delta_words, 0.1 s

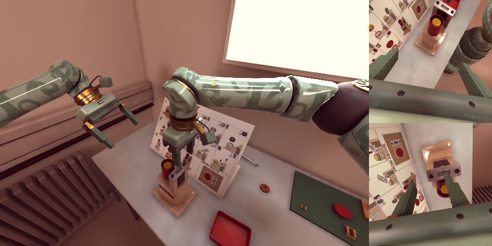R -2 324 276, 0 100 0, -63 0 -78, 51. L -195 282 339, 62 76 -21, -32 0 -95, 110. Base. Camera 543, 0 59 81, 100 0 0

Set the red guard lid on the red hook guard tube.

R right 55 down 5 near 7 tipaway 0 L right 0 tipaway 0 B500500500
